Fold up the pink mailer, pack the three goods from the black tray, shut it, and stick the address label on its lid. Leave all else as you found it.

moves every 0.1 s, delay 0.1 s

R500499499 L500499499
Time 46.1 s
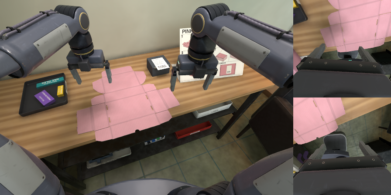C549 R538592343500600500600500507110e573535273 L448597356500600500600500507110e430538279

B503498506
B509492520
B519485538
B527480553
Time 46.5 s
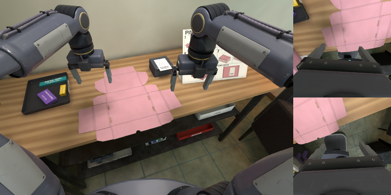C549 R538592343500600500600500507110e573535272 L448596356500600500600500507110e430538280

B532477562
B531476563
B528478557
B521484543
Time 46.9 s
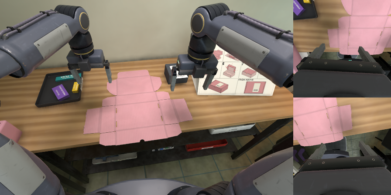C549 R538592343500600499600500507110e573535270 L448597356500600500600500507110e429538279

B513491526
hold
hold
hold
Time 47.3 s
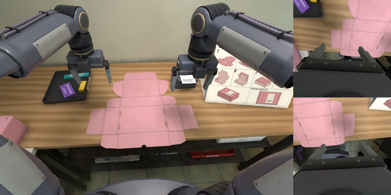C549 R538592343500600500600500507110e573535273 L448596355500600500600500507110e430537279

hold
hold
R500502499 L500502499
R500508498e500509500 L500508498e500509500
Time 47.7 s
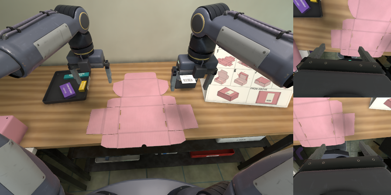C549 R538592343500600500600500507110e573535273 L448597356500600500600500507110e430538279

R500516499e500518500 L500516499e500518500
R500523499e500523501 L500523499e500524501
R500525499e500522501 L500525499e500522501
R500524499e500521500 L500524499e500522500
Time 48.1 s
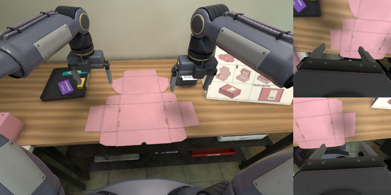C549 R538593343500600500600500507110e573534273 L448597356500600500600500507110e430536279

R500518499e500521500 L500518499e500521500
R500510499e500517501 L500510499e501517500
hold
hold
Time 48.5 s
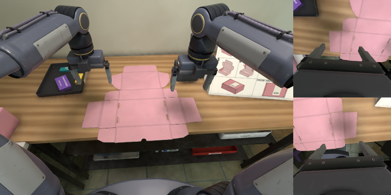C549 R538592343500600500600500507110e573534273 L448596356500600500600500507110e430537279

hold
hold
R489513486503483497460 L516510500500517500490
R478526473507465494460 L533520502500535500500
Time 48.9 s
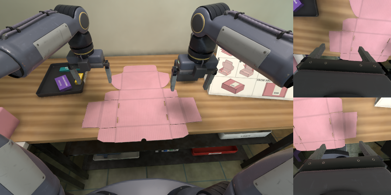C549 R538592343500600500600500508110e573535273 L448597356500600500600500505110e430537279

R472532466509456493460 L542526502500544500500
R473531467508457493500 L540525502500543500500
R473531468508457493460 L540525502500543500500
R473532467508457493460 L540526502501543499500
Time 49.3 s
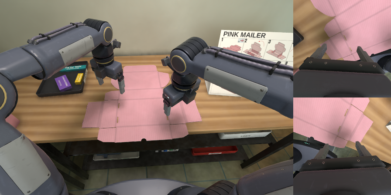C549 R527606329506599514576486563080e576534266 L465607357500600499585500447100e433539285

R473532467508457493460 L537529502501543499500
R473532467508457493460 L531533502500543500500
R473531467507457493500 L520539502500543500500
R475529469507460493500 L509542502500540500500
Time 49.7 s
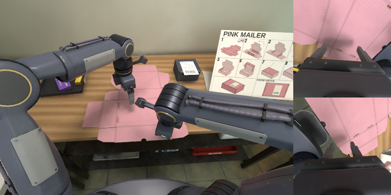C549 R516619316503596529524471593046e577534262 L479620359500600500537500407100e437543294

R483519480504474496500 L502534501500526499500
R493506492501490499500 L500521500
L500516499
L500515499
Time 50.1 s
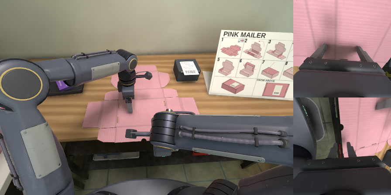C549 R510626309498594534492466594030e576534263 L480633359500600499507499400100e436548300

L500511499500500500500
hold
hold
R500517510
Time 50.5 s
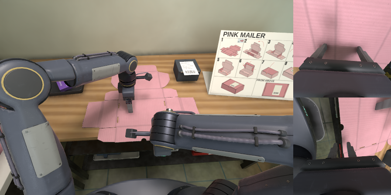C549 R510626310498594534492466594030e576534264 L480634360500600500507500400100e436548301

R499531520 L499512499
R499528521
R499513515
R500500509502500501500
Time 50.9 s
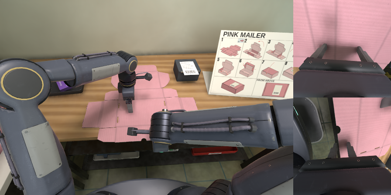C549 R510635316498594534493466594030e570534273 L480634360500600500507500400100e436548301

R500495506503500500500
R500487505506500500500
R499481506509500501500
R499476509514500502500
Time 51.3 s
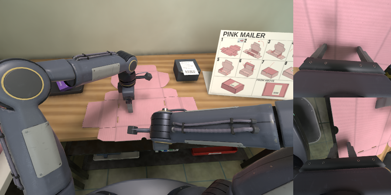C549 R510632318497592539493461592031e571534272 L480634360500600500508500400100e436548301

R498474512518500501500
R498474516519500501500
R497475520518500502500
R497481522
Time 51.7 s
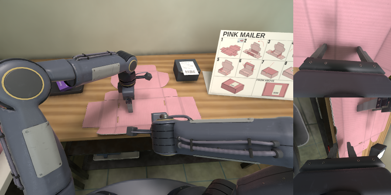C549 R510623322496581558493442581031e574534266 L480634360501600500508500400100e436548301

R498486524501500500500
R498492527493500500500
R498497528489501499500
R498502529486501499500
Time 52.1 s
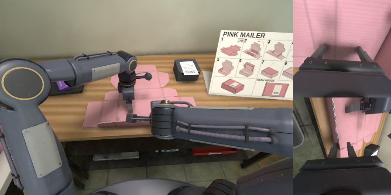C549 R509618331495582557494443582030e574534267 L480634360501600500508500400100e436548301

R498507528484500499500
R499513526483500499500
R499516522484500499500
R500514516487500500500
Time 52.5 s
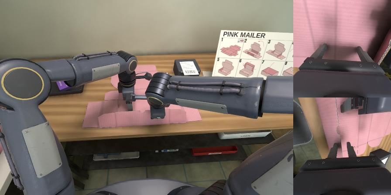C549 R508622342498593536493464593030e569535278 L480634360501600500508500400100e436548301

R500511510490500500500
R500508506
R500505503498500499500
R501497496498500499500
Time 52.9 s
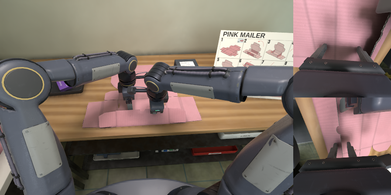C549 R507625345498597524492476597031e566537287 L480634360501600500508500400100e436548301

R501490488497500500500
R502487479495500500500
R502488473492500499500
R502494472491500499500
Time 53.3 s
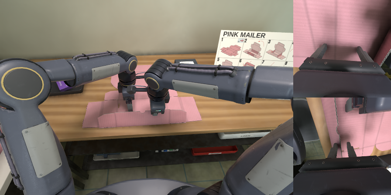C549 R508621338499598517492483598030e567536284 L480634360501600500508500400100e436548301

R503496472491503500470
R511483473495518506500
R522469474499533511500
R536472474502541513500
